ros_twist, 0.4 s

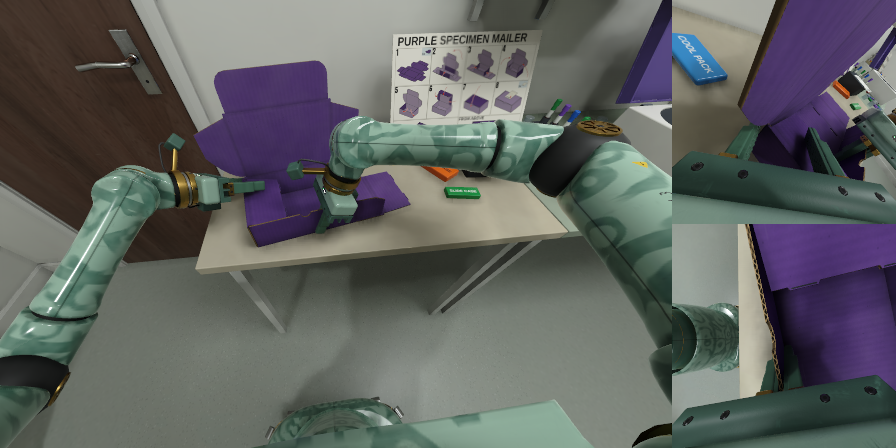R 515 -10 17, -7 34 -94, 98 20 0, 3. L 618 140 70, 53 -72 -45, -64 -69 35, 61. Base. Head -7 52. Camera 205 -9 421, 61 -7 -79, -12 -99 0

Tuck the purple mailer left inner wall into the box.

right_twist: {linear: {x: 0.000, y: 0.000, z: 0.000}, angular: {x: 0.00, y: 0.00, z: 0.00}}
right_gripper: {position: 0.000}
left_twist: {linear: {x: 0.001, y: -0.010, z: -0.021}, angular: {x: 0.64, y: 0.05, z: 0.24}}
left_gripper: {position: 0.060}
cmd_vel: {linear: {x: 0.000, y: 0.000}, angular: {z: 0.000}}
head: {pan: 0.00, tilt: 0.00}
